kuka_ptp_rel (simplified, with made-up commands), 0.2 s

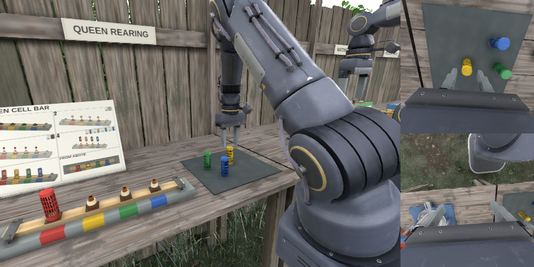R joints 18 -16 17 116 -16 80 1, 279 -282 265, 0 0 -100, 0 100 0, 110. L joints -16 44 4 88 -26 58 35, 502 73 89, 0 0 -100, 0 100 0, 47. Torso joints 523. Base. Camera -71 500 339, 85 -44 -28, -47 -88 -3

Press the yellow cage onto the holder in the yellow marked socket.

L: PTP_REL {A1 0.26, A2 1.54, A3 -0.53, A4 0.66, A5 -0.50, A6 -2.27, A7 0.41}
